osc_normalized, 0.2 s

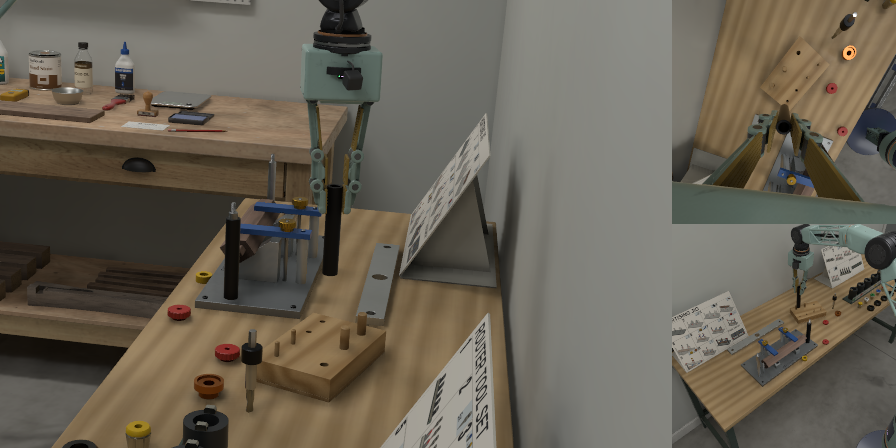R 840 -402 1100, 1 -2 -100, -99 17 -1, 25. Camera 386 -1909 1558, 28 91 -30, 96 -27 6

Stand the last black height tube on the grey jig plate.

[0.007, 0.343, 0.078, -0.001, -0.004, 0.022, 1.00]
